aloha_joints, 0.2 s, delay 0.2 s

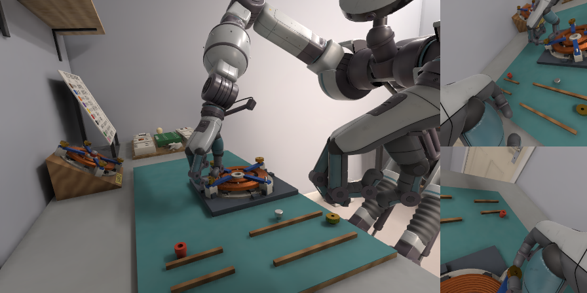R joints 160 13 -145 103 84 -16 61, 774 40 68, -1 -1 -100, 83 56 -1, 8, tips 25 38 133, 26 77 135, 9 55 78. L joints 150 84 -115 118 91 -54 4, 642 390 125, 0 0 -100, -86 51 0, 17, tips 24 -32 133, 26 -84 135, 9 -54 93. Torso joints 364. Base. Camera 923 626 313, -30 -92 -25, -94 33 -9
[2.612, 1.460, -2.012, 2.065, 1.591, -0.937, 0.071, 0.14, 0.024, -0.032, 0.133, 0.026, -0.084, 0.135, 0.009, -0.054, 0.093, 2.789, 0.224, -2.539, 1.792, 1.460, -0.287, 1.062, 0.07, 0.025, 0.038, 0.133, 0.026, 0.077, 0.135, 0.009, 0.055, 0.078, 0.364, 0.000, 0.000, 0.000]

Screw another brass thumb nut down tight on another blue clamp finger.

[2.611, 1.462, -2.013, 2.064, 1.591, -0.935, 0.069, 0.14, 0.025, -0.032, 0.133, 0.026, -0.085, 0.135, 0.009, -0.054, 0.092, 2.719, 0.270, -2.389, 1.839, 1.205, -0.664, 1.559, 0.00, 0.026, 0.049, 0.128, 0.028, 0.064, 0.128, 0.009, 0.055, 0.078, 0.365, 0.000, 0.000, 0.000]
